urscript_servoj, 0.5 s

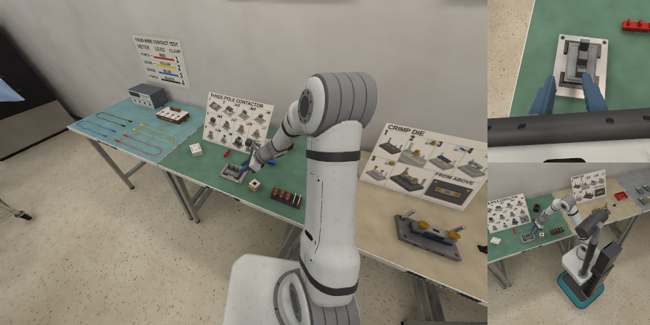R joints -13 29 118 72 39 46, 531 249 95, 11 64 -76, 99 -10 6, 35. Torso joints 504. Base. Head 9 46. Camera 2 162 687, 69 10 -72, 15 -99 0
servoj([-0.2318, 0.5095, 2.0645, 1.2630, 0.6825, 0.8083])
rq_move(175)
set_torso([0.504])
set_base([0.000, 0.000, 0.0000])
set_head([0.1495, 0.8049])

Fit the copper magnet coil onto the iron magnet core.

servoj([-0.1223, 0.5627, 2.0973, 1.0336, 0.7941, 0.7048])
rq_move(119)
set_base([0.000, 0.000, 0.0001])
